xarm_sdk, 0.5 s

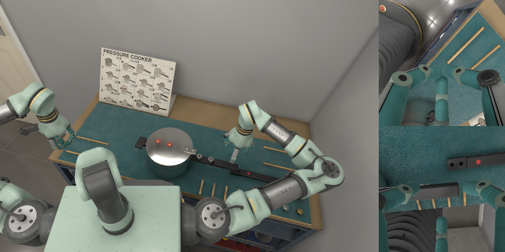R 378 -376 183, 0 1 -100, -80 -61 -1, 67, tips 0 -42 147, 36 20 146, -35 20 146. L 380 294 227, 0 0 -100, 57 82 0, 6, tips 0 14 145, 8 -5 144, -8 -5 145. Base. Camera -151 -113 976, 64 -8 -76, -3 -100 7
right.set_servo_cartesian([378.4, -375.9, 182.6, -179.4, 0.3, -52.7])
right.set_gripper_position(401)
right.move_thumb(0.0, -42.4, 146.6)
right.move_index(35.9, 20.5, 146.3)
right.move_middle(-35.3, 20.2, 146.4)
left.set_servo_cartesian([380.5, 293.7, 227.1, 179.9, 0.1, 145.0])
left.set_gripper_position(35)
left.move_thumb(0.0, 14.3, 145.1)
left.move_index(8.0, -4.7, 144.4)
left.move_middle(-8.0, -4.6, 144.5)
base.move(0.0, 0.0, 0.0)

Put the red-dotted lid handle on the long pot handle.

right.set_servo_cartesian([352.1, -491.6, 142.6, -179.8, 0.3, -98.0])
right.set_gripper_position(405)
right.move_thumb(0.0, -42.1, 146.7)
right.move_index(36.8, 20.8, 146.4)
right.move_middle(-35.3, 20.2, 146.5)
left.set_servo_cartesian([380.3, 293.4, 227.3, 179.9, 0.1, 145.0])
left.set_gripper_position(75)
left.move_thumb(0.0, 15.3, 146.7)
left.move_index(12.1, -7.2, 147.0)
left.move_middle(-12.2, -7.3, 147.1)
base.move(0.0, -0.1, 0.0)
